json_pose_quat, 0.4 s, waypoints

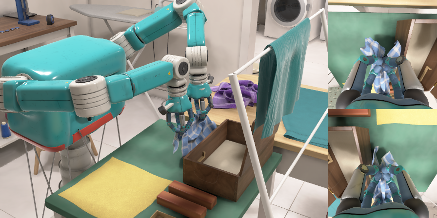R 481 17 129, 10 1 -99, -69 72 -6, 7, tips 0 -12 122, 7 0 120, 0 9 120, -8 0 120. L 482 151 122, 10 -1 -99, 72 70 6, 5, tips 0 9 121, 8 0 117, 0 -9 117, -10 0 118. Base. Camera 1025 -934 737, -48 76 -44, 85 53 -1
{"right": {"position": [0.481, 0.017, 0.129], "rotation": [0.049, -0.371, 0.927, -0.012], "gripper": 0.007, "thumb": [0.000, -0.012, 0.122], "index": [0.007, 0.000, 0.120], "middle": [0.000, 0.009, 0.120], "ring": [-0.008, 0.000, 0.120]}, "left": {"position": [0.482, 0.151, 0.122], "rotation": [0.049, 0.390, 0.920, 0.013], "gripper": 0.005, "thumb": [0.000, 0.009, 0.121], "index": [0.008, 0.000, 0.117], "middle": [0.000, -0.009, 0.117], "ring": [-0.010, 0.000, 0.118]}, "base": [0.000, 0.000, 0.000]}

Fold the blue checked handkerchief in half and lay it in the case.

{"right": {"position": [0.482, 0.015, 0.129], "rotation": [0.048, -0.370, 0.928, -0.014], "gripper": 0.000, "thumb": [0.000, 0.008, 0.108], "index": [-0.017, 0.000, 0.099], "middle": [0.000, -0.018, 0.099], "ring": [0.018, 0.000, 0.100]}, "left": {"position": [0.482, 0.152, 0.122], "rotation": [0.049, 0.389, 0.920, 0.015], "gripper": 0.000, "thumb": [0.000, -0.010, 0.107], "index": [-0.011, 0.000, 0.104], "middle": [0.000, 0.011, 0.103], "ring": [0.011, 0.000, 0.103]}}
